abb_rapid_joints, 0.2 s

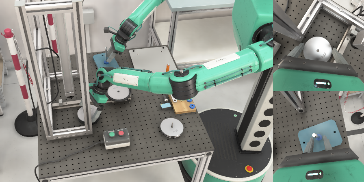R joints 76 25 -95 78 -125 56 53, 761 -94 52, 49 10 -87, 21 -98 0, 34. L joints 81 24 -105 57 62 -61 -100, 833 279 38, 42 27 -87, 54 -84 0, 104. Torso joints 640. Base. Camera 651 1314 1231, -2 -70 -71, -100 -1 4
T_ROB_R: MoveAbsJ [76.5,24.8,-95.0,78.2,-124.6,56.5,53.0], vmax, fine, tool0;
T_ROB_R: g_MoveTo 33.6;
T_ROB_L: MoveAbsJ [81.4,24.2,-105.3,57.0,61.7,-60.6,-100.2], vmax, fine, tool0;
T_ROB_L: g_MoveTo 103.6;
Set_torso [640.2];
Set_base [0.0,0.0,0.0];

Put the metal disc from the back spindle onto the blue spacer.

T_ROB_R: MoveAbsJ [78.6,28.8,-94.8,87.0,-124.9,60.4,56.4], vmax, fine, tool0;
T_ROB_L: MoveAbsJ [83.4,25.0,-105.3,58.8,62.8,-62.3,-100.5], vmax, fine, tool0;
T_ROB_L: g_MoveTo 97.0;
Set_torso [641.8];
